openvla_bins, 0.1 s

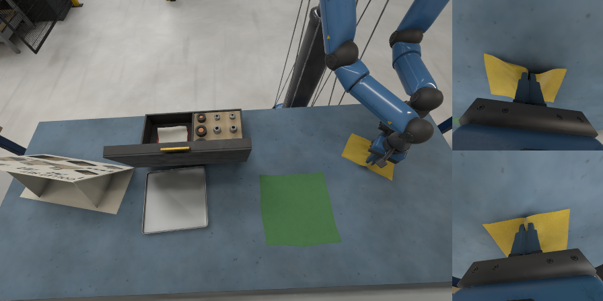R 565 38 797, 7 42 91, -83 -48 28, 5. L 618 -32 829, -6 58 81, 83 49 -28, 4. Base. Camera 788, -4 -46 -89

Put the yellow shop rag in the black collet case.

128 125 123 128 128 128 0 128 126 123 128 128 128 4 128 128 128
